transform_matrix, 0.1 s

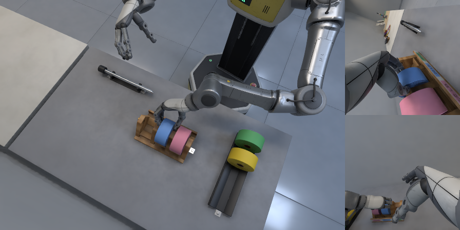R 638 -191 1124, 22 71 -67, 98 -12 19, 104, tips 9 -10 133, 25 112 135, 7 113 135, -11 113 131. L 741 -3 897, 54 9 -83, -15 99 0, 44, tips 13 -19 134, 24 -80 135, 7 -80 136, -12 -79 131. Base. Camera 985 186 1734, -31 -22 -92, -59 81 1
right matrix: -0.052 0.975 0.216 0.638 0.694 -0.120 0.710 -0.191 0.718 0.187 -0.670 1.124; gripper: 0.104; thumb: 0.009 -0.010 0.133; index: 0.025 0.112 0.135; middle: 0.007 0.113 0.135; ring: -0.011 0.113 0.131
left matrix: -0.825 -0.154 0.543 0.741 -0.126 0.988 0.088 -0.003 -0.550 0.004 -0.835 0.897; gripper: 0.044; thumb: 0.013 -0.019 0.134; index: 0.024 -0.080 0.135; middle: 0.007 -0.080 0.136; ring: -0.012 -0.079 0.131
base: 0.000 0.000 0.000

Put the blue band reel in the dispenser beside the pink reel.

right matrix: -0.052 0.975 0.216 0.639 0.695 -0.120 0.709 -0.192 0.717 0.187 -0.671 1.124
left matrix: -0.829 -0.154 0.538 0.741 -0.124 0.988 0.092 -0.004 -0.546 0.010 -0.838 0.892; thumb: 0.013 -0.020 0.134; middle: 0.007 -0.081 0.135; ring: -0.012 -0.080 0.131
